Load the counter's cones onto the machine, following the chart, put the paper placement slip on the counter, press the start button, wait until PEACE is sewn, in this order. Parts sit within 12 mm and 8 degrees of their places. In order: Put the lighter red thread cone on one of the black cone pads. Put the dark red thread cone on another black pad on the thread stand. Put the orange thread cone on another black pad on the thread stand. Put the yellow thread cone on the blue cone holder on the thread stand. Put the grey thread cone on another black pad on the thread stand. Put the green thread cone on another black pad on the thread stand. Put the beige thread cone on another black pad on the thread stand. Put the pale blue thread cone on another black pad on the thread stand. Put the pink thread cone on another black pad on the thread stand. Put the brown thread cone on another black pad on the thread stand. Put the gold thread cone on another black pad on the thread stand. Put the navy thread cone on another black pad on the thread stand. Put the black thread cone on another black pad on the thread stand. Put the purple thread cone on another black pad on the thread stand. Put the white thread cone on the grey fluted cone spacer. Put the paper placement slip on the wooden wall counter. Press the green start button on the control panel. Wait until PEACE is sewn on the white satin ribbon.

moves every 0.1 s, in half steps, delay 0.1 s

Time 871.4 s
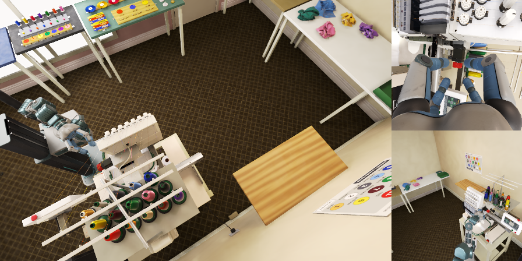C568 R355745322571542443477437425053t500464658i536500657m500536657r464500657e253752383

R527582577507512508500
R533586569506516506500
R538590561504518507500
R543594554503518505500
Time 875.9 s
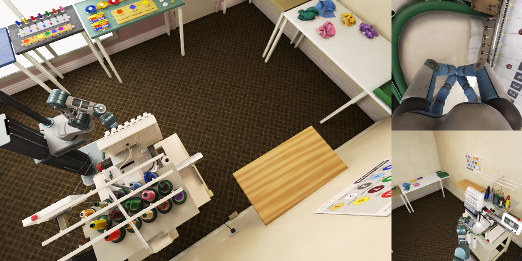C568 R381825344531583453469462413008t500485654i512500653m500513653r488500653e301737389

R498500501t500501502i500500502m500499502r500500502
Rt500503501i497500501m500497501r502500502
Rt500505500i495500500m500496500r503500501
R500500500t500505500i495500500m500495500r504500500
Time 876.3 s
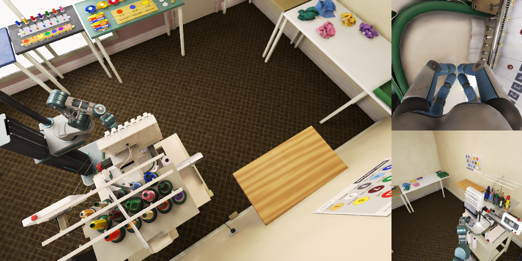C568 R381825344530585456470464412012t500484658i515500657m500515658r486500657e301737389

Rt500505500i495500500m500495500r505500500
Rt500505500i495500500m500495500r505500500
Rt500506500i494500500m500494500r506500500
R500496500t500507499i493500499m500493499r507500499
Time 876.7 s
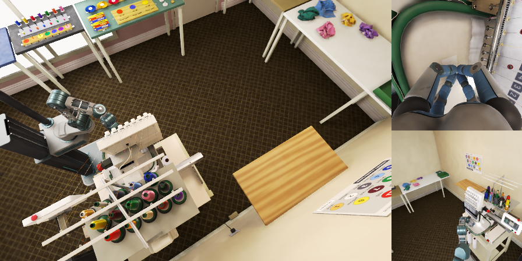C568 R381825344530585456470464412005t500488658i512500658m500512658r488500658e301737389

R499488503t500508498i491500498m500491498r508500498
R497478506t500509498i490500498m500490498r510500498
R492468514t500509495i488500494m500488494r512500494
R486460524t500514493i481500490m500482490r518500490
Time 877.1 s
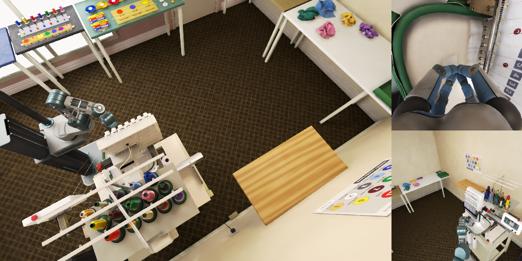C568 R381823345530585456470464412002t500490661i511500661m500511661r489500661e300737389

R480454537t500518491i477500487m500477487r523500487
R481462534
R489482520
R498498504t500504497i495500497m500496497r504500497
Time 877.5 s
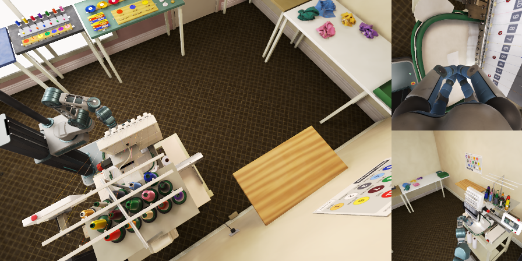C568 R377814351530584456470464412000t500491661i510500661m500510660r490500660e292737392

hold
R500500500i495500497r505500497
hold
Rt500505497i494500497m500494497r506500497
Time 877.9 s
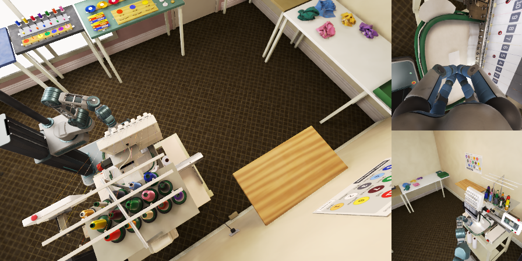C568 R377814352530585456470464412002t500490660i511500661m500511660r489500660e292737393

hold
Ri494500497m500493497
Ri493500496m500493496r507500496
Rt500506497m500492496
hold
Ri492500496m500492496r508500496
Rt500506497m500491496
hold
hold
Rt500505497m500492496
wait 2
Rt500506496i492500495m500491495r508500495
hold
R499498498499498498500t500505497i493500496m500492496r507500496
R497494495496490498500t500495499i503500498m500503498r497500498
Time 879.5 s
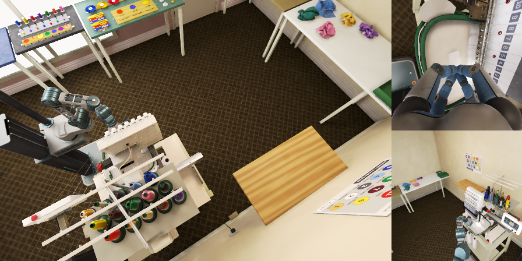C568 R377814352530584456470464412002t500490658i511500659m500510659r489500659e292737393

R495490491493482495500t500481500i521500500m500520500r479500500
R496482498484474489500t500471500i530500499m500528498r470500499
R501470506477472481500t500475499i527500499m500527499r473500499
R515460514469486474500t500485499r484500499
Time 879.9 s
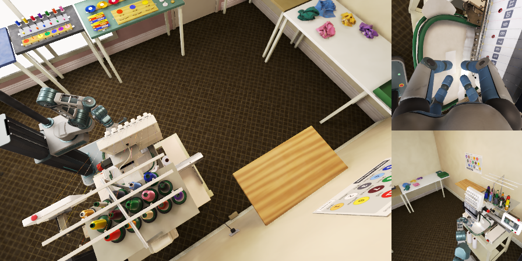C568 R376811351542578454480458411042t500468658i531500659m500529659r469500659e286737392

R525460515464504470500i506500499m500507499
R515484510467520475500r498500500
R495508499475526482500
R477520493481520488500r501500500
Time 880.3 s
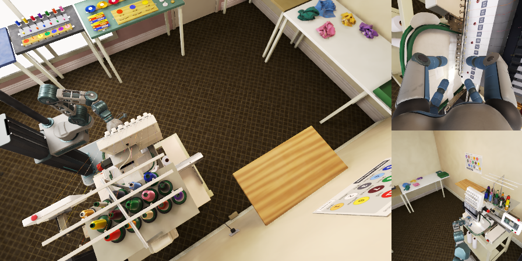C568 R380805353551557436468444424063t500459657i541500658m500540657r459500658e285737398

R473520493489512493500t500501500i499500500
R480512498
hold
hold
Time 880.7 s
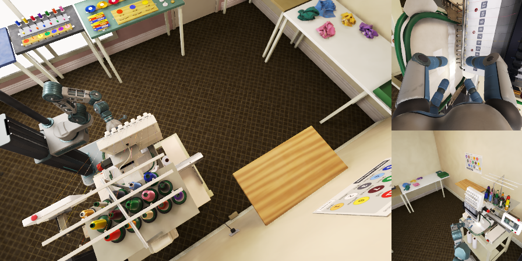C568 R375808352549550429460441430062t500459657i541500657m500540657r459500658e289737402

hold
R501504497
R510526482499502498500
R519546466499504498500
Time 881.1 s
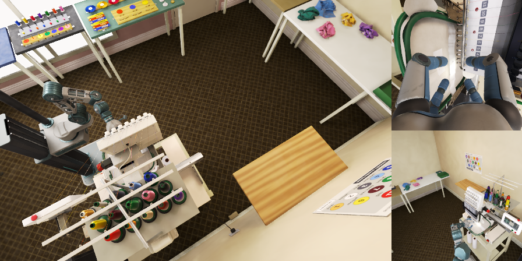C568 R376808351549550429460440431062t500460657i541500657m500540657r459500658e290737402

R522548462
R517536469
R509526481507500505500
R507522489515500510500
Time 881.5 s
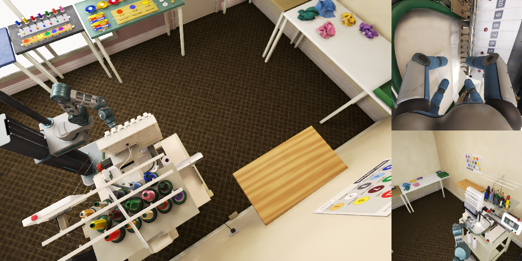C568 R379817344547550428458440431062t500460657i540500657m500540657r459500658e301738401

R505520493519498512500
R503520494520498514500r501500500
R502514496518500510500t500504499i493500498m500494499r507500498
R502508499510500506500t500508498i487500497m500488497r512500497
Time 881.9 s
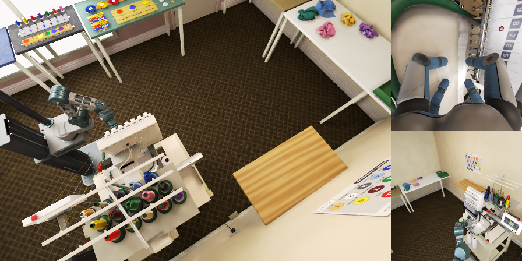C568 R380822343542563435463446424062t500460657i540500657m500540657r460500657e301737396

R500506500507500505500t500510497i483500495m500484495r516500495
R500504500507498505500t500509498i487500496m500486496r513500496
R499504498506500503500t500507498i490500497m500490497r510500497
R499502498506500503500t500505500m500494499r506500499
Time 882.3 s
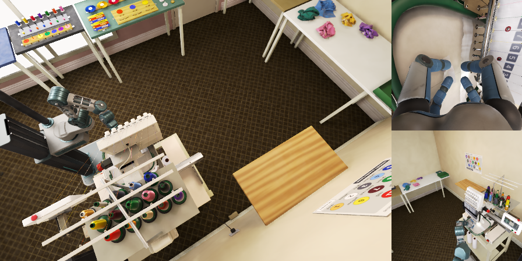C568 R380823343540569439466450421035t500471654i524500653m500525653r476500653e300737394

R501502502506500503500t500504499i495500499m500495499r505500499
R500502500506500503500t500504500i496500500m500496500r504500500
R500502500504500502500t500504500i496500500m500496500r504500500
Rr503500500
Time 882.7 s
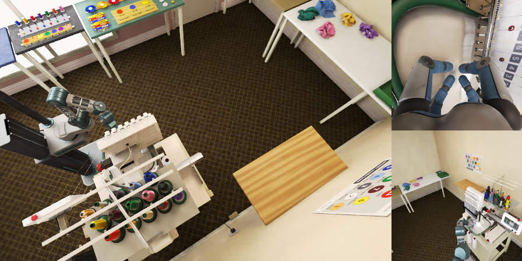C568 R380823343539572442466453419025t500476654i519500652m500520652r481500652e299737393

Ri499500501m500499501r501500501
Rt500499501i502500502m500502502r498500502
Rt500498502i504500503m500504503r496500503
Rt500497502i505500503m500505503r495500503
Rm500505502r495500502
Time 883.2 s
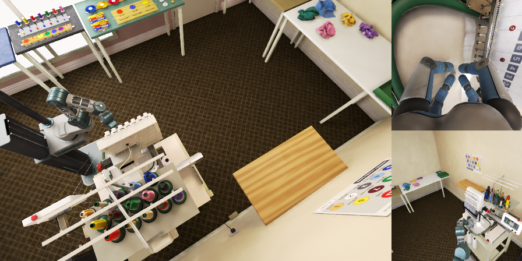C568 R380824343538572442467453418023t500477655i519500654m500520654r481500654e299737393

Ri503500502
Rt500499501i503500501r497500501
Rt500498501m500502501
R500496500r498500501
R498486501i501500501m500502501r498500501
R495478503493500495500t500498501i502500501m500502501r497500501
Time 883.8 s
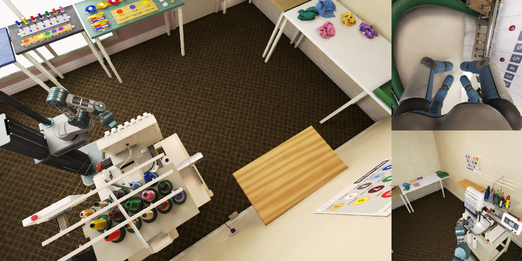C568 R380823343538572442467453418030t500476656i524500656m500524656r477500656e299737393

R485474502475500482500t500493501i507500501m500507501r492500501
R480474502465498476500t500488501i513500501m500512501r486500501
R483480503469498479500t500487500i514500500m500514500r485500501
R491490501480500486500t500491500m500510500
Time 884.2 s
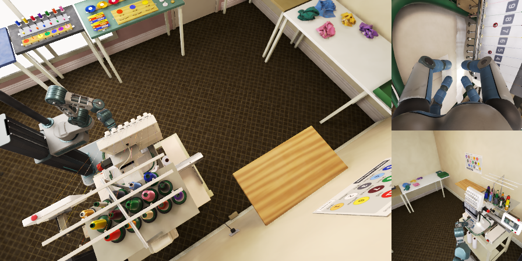C568 R378818343545559433462445425042t500469657i530500658m500530658r470500657e296737397

R497496499
R499498498497500499500r498500500
hold
hold
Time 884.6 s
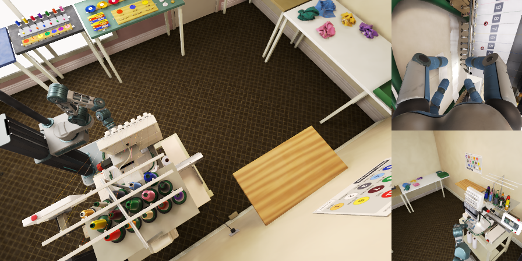C568 R377816343549550429459441430061t500460657i540500657m500540658r460500658e297737399

hold
R503508498502502503500
R507514496506504506500
R508518493511502507500
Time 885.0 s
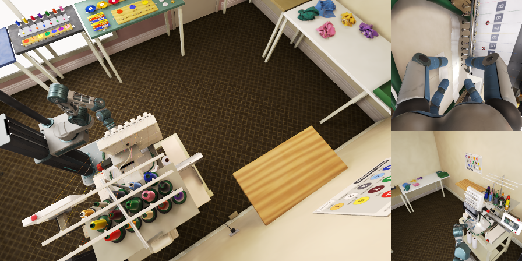C568 R377817342548552429459441430061t500460657i540500657m500540658r460500658e298737399

R505516493515500510500
R503514494515500510500
R504512495516500511500m500499500r501500500
R505512497519498512500t500504499i494500498m500493498r507500498
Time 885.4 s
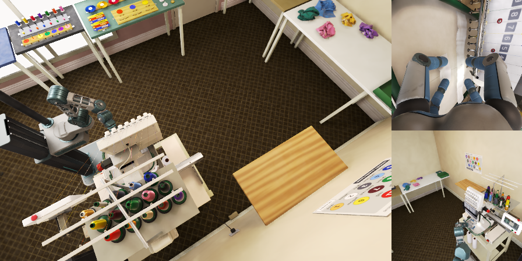C568 R378821341543561434462446425061t500460657i540500657m500540658r460500658e299737396

R502512496520498511500t500508498i488500497m500487497r513500497
R501512497520500511500t500510497i484500495m500484495r516500495
R502512499518500510500t500509498i487500496m500487496r513500496
R500512500515500510500t500507498i490500497m500490497r509500497
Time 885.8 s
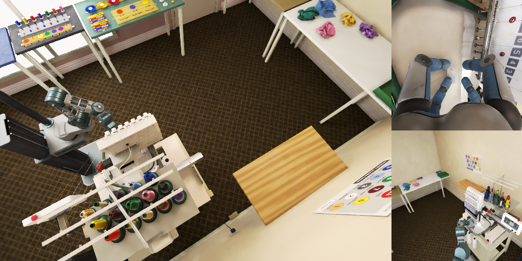C568 R378823341538574444467454418039t500469655i528500654m500527654r473500654e297737392

R500510500511500507500t500505500i494500499r506500499
R498508501510498506500t500504499i495500499m500495499r505500499
R498506501509498507500t500503500i496500500m500496500r504500500
R497504499509500507500t500503500i496500500m500496500r504500500
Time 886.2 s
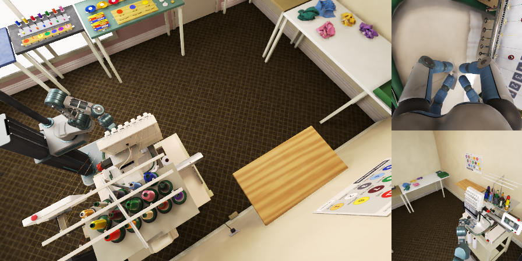C568 R378825342534580450470459414024t500476654i520500652m500519652r481500652e298737390

R500504500507500505500t500503500
R499504503506500503500t500503500i497500499m500497499r504500499
R498504501505500504500t500503500i497500499m500496499r504500499
R498502501504500502500i497500500r504500499
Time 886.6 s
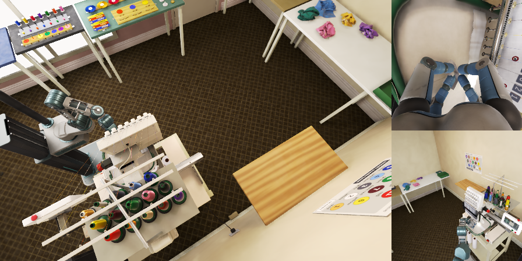C568 R378826342531583455471463412018t500480653i516500652m500517652r484500652e298737389

R498500501504500502500t500502500i497500500m500496499r504500499
R498498501t500502500i497500500
R499498503t500502500m500497499r504500499
R499498503t500502500i498500500m500497499
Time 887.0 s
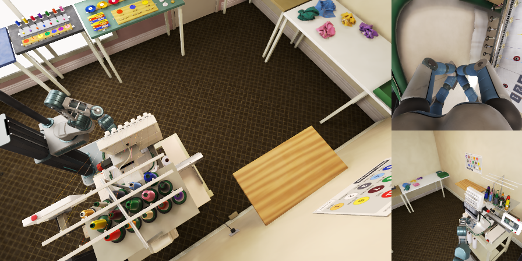C568 R378826342530585456472464411013t500482653i513500652m500514652r486500652e298737388

R499498503t500502500i498500500m500496499r504500499
R498496501t500503500
R499496503i498500500m500496499
Rt500503499i497500499m500495498r505500498
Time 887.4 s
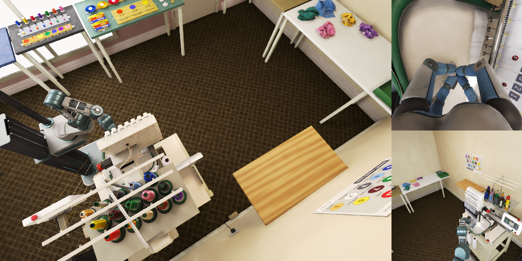C568 R377825343530585456472464411011t500483654i511500652m500513652r487500652e298737389

Rt500503499
R500500500t500503499i497500499m500495498r505500498
hold
Rt500503499m500495498
R500496500
R498486501m500495498
R495476507
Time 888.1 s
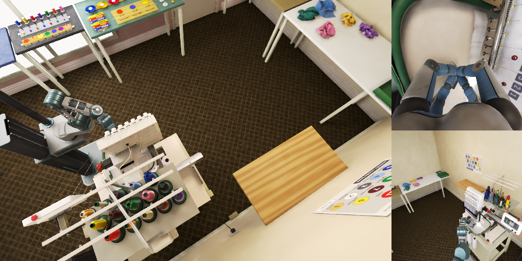C568 R377825343530585456472464411008t500485654i510500652m500512653r489500652e297737389

R492466514
R485460525m500495498
R480456537
R476456542
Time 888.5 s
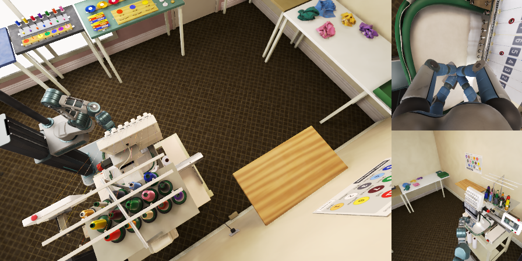C568 R376819345530585456472464411007t500486654i510500652m500512653r489500652e292737391

R476462542r504500499
R482474532
R491488517
hold
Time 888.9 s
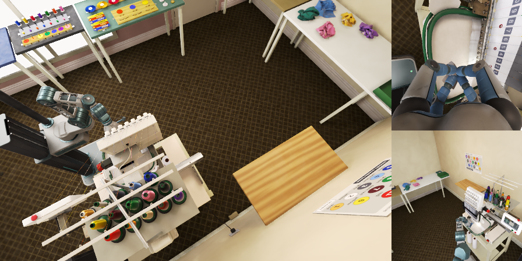C568 R371810354531585456472464411007t500486654i510500652m500512653r489500653e285737394

Ri497500499m500495498
hold
R501500502
R503498510500492500500
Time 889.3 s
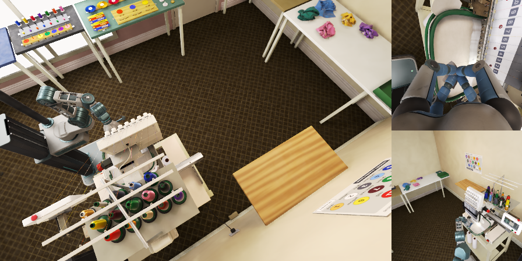C568 R370810355530585456472464411007t500486654i510500652m500512653r489500653e284737395

R510494524500480500500r504500498
R516490544499468498500
R525488562496456498500
R532484583496446498500
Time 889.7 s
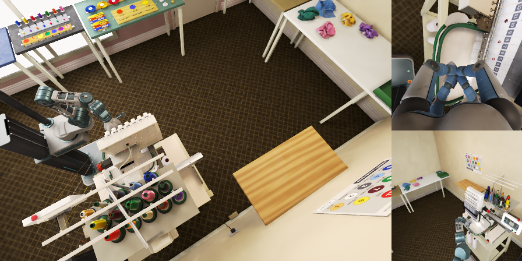C568 R373809362538584461487464408007t500486654i510500653m500512654r489500653e282737395

R538478601495438496500
R538476608496434493500
R535476611495434491500
R532474614496434489500
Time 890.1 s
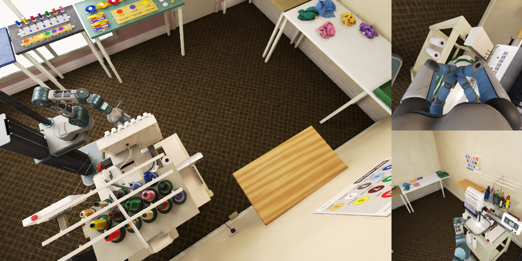C568 R381804383554581479527460413007t500486654i510500653m500512654r489500653e276738394

R531472616497436488500
R523474607500442488500
R518478594500450488500
R514482571501460490500
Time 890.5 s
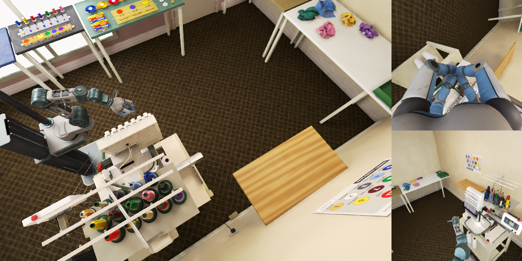C568 R387799407565576504558454433007t500486654i510500653m500512654r489500653e275739392

R509486551502472492500
R505492525502486496500
hold
hold
